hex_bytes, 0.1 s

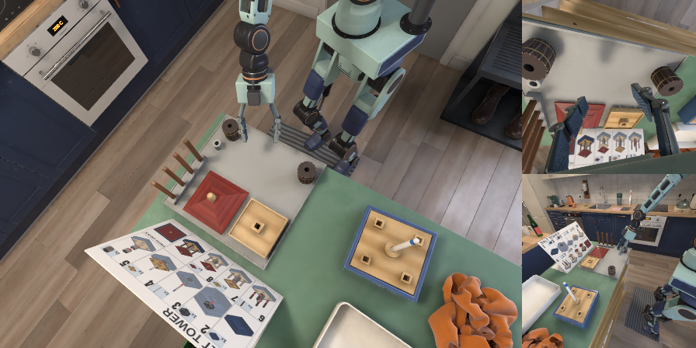R -99 758 417, -4 89 -45, 100 1 -9, 82. Base. Camera 879, -12 93 36, 99 13 0

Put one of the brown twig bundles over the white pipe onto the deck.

8A470E7CA80080080068A800800800
